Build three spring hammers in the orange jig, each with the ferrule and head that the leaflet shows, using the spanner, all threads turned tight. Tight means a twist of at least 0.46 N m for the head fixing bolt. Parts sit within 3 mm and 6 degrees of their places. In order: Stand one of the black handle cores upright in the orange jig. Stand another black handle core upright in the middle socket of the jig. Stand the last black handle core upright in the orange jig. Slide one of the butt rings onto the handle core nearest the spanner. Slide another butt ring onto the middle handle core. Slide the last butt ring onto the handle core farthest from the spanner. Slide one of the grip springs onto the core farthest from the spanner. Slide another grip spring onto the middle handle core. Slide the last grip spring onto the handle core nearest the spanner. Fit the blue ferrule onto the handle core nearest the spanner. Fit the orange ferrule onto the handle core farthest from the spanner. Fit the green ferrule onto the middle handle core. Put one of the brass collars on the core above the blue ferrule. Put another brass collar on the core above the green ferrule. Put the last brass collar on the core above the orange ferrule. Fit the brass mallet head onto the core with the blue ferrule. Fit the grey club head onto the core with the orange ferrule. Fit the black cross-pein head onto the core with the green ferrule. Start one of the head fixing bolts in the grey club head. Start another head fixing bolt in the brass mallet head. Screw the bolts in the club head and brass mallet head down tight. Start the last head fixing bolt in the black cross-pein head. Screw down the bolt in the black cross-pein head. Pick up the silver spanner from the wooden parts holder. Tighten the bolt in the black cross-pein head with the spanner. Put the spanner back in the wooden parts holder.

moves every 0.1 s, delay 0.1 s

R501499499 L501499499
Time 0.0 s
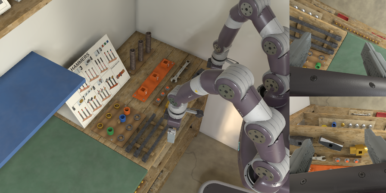C552 R589806520500600500470500405094e604683503 L535792436500600500470500405094e569681407

R499497496
R496494490
R491489480
R486484471
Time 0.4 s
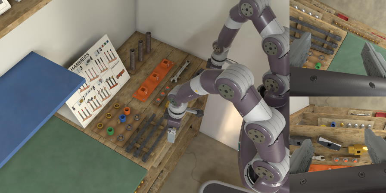C552 R587804517500600500470500405094e604682501 L535792436500600499470500405094e569681407

R486484471
R490488478
R495493487
hold
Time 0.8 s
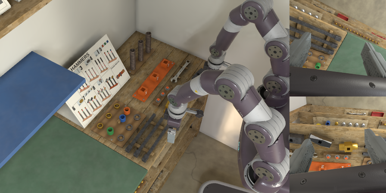C552 R582799507500600501470501405094e603678492 L535792435500600500470500405094e569681407

hold
hold
hold
hold
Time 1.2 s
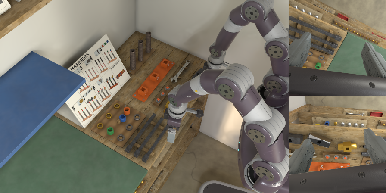C552 R582799507500600500470500405094e603677491 L535792436500600499470500405094e569681407

R501499498
R501498498
R501498498
hold
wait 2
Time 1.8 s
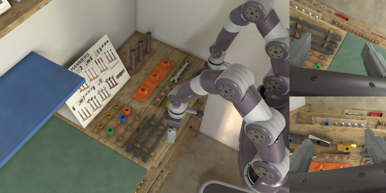C552 R582798506500600500470500405094e603677491 L535792436500600500470500405094e569681407

R501497499 L501497499
R501490499e499491500 L501490499e500491500
R501482499e499483501 L501481499e499482500
R500475499e500477500 L500475499e500477500
R500473499e502476498 L501474498e501477499
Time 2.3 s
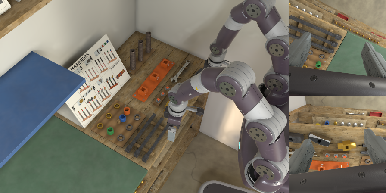C552 R582794506500600500470500405094e603673490 L535788436500600500470500405094e569677407

R501475499e501477499 L501475499e501477499
R501478499e499479500 L501478499e499479500
R501483499e496482503 L501484499e497482502
R500490499e495489503 L500491499e497489502
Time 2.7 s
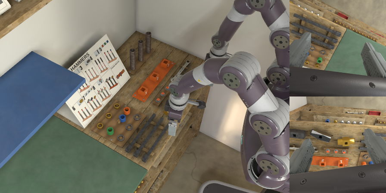C552 R582784506500600500470500405094e604663490 L535778436500600500470500405094e570667407

Re497497502
hold
hold
hold
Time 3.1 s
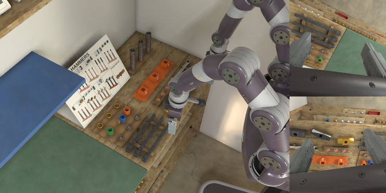C552 R581782506500600500470500405094e602660491 L535776436500600499470500405094e569665407

hold
R501499499 B503496497
B509488492
B517478486
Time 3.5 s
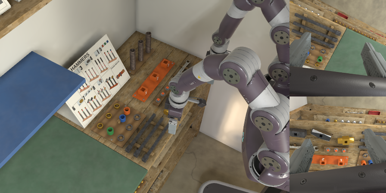C552 R582782507500600500469500405094e603660491 L535776436500600500469500405094e569665408

B525469480
B531460475
B535454471
B537451468
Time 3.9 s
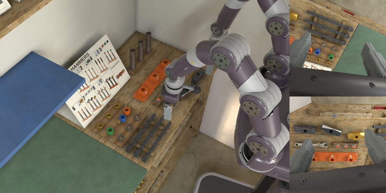C552 R582782524500600501464500407094e602660508 L531776456500600500464500407094e563665427

B540448466
B539449467
B537451468
B533456471
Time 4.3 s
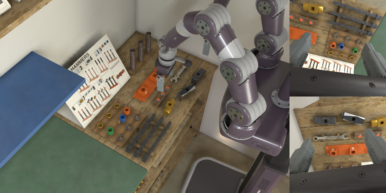C552 R584782556500600500455500411094e602660537 L527776493500600499455500411094e556665460

B529462475
B524470480
B516479487
B509489493
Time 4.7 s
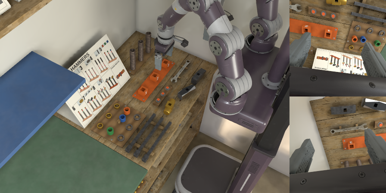C552 R588782580500600500448500414094e605660558 L527776522500600499448499414094e553664485

hold
hold
hold
hold
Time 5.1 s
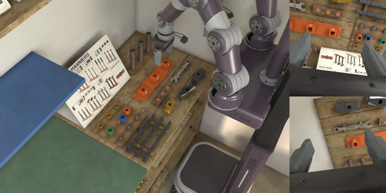C552 R589782582500600500448500415094e606660562 L527776525500600500447500415094e553664489

hold
R495494505 L496509493497493501460
R488485506 L492519480494485503460
R478473510 L487530468491477506460
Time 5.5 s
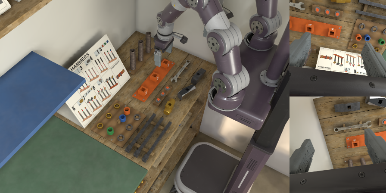C552 R588781584500600500447500415094e605660562 L526777524500600498451498413094e552665490

R472466514 L483537462489471508470
R476472513 L481540460489469510500
R483481510 L480541460489469512500
R491490505 L481541461491469514500
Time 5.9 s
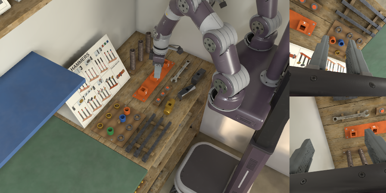C552 R578769589500600500447500415094e606657558 L519792510494598482488481402034e545675495

L481540462492471516500
L481541460493472518500
L481541460495472519500
L482541462497473519500
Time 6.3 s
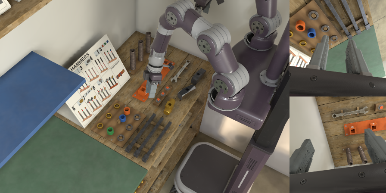C552 R576767591500600500447500415094e606656558 L510810494485592465535472411034e536691497

L483542464498475520500
L484544466500476521500
L485545470501478521500
L489541478501483516500
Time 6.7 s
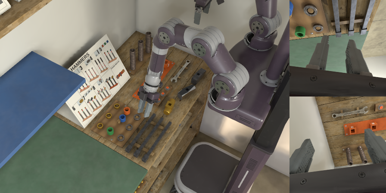C552 R576767590500600500447500415094e606656558 L503829479476586455572485432034e530712494

L494534486501489512500
L497519493501495507500
Le504508496
hold
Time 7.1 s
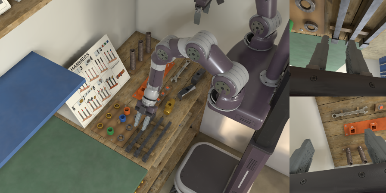C552 R576767590500600500447500415094e606656558 L499843472470582451585499447034e529728492

hold
Re498500501 L501511500501500500500e503513497
Re499499501 L501524499e506526494
Re499500501 L501529499501501500500e507530493
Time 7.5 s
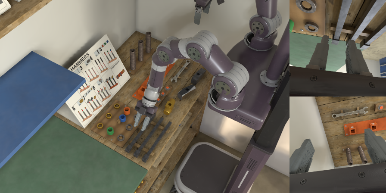C552 R576767590500600500447500415094e606656558 L499845472470582451585500447034e531730490

L501527499
L501523499
L501518499
L501510500
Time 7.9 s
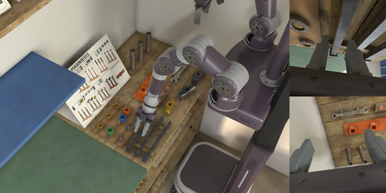C552 R576767590500600500447500415094e606656558 L499856472469582452584500446034e533743489

hold
hold
L501499499501500500466
L501499499
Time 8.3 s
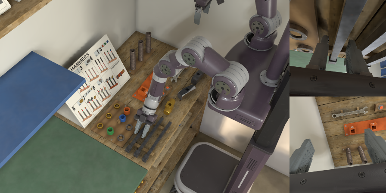C552 R576767590500600500447500415094e606656558 L499859472469582452584500446034e533745488

hold
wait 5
L501498499
hold
hold
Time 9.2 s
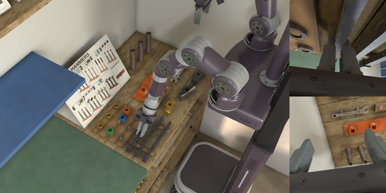C552 R576767590500600500447500415094e606656558 L500859472469582452584500446014e533745488

L500491499
Re499501501 L501482500499501500500e504486498
L502472506497508498500
L505465515495518495500
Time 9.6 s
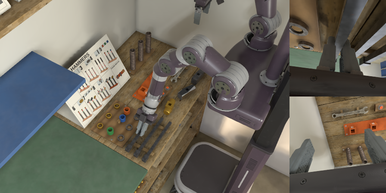C552 R576767590500600500447500415094e606656558 L499856472469583453584500446014e533742488

L509462528490532491500
L513464539485545488500
L516467545482551487500
L517470547481551487500
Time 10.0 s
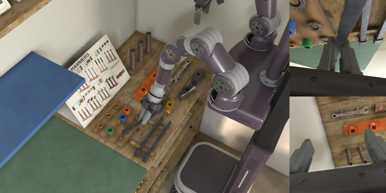C552 R576767590500600500447500415094e606656558 L503841483458581458550482415014e540728494

L518473549479551489500
L519475551477551491500
L519478552476550493500
L518479554475551494500
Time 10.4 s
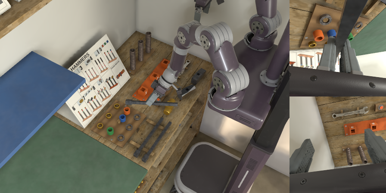C552 R576767590500600500447500415094e606656558 L511830503444578472476453415014e552718505

L517482554474550497500
L517483557473550499500
L517485557472549501500
L516486557472549503500
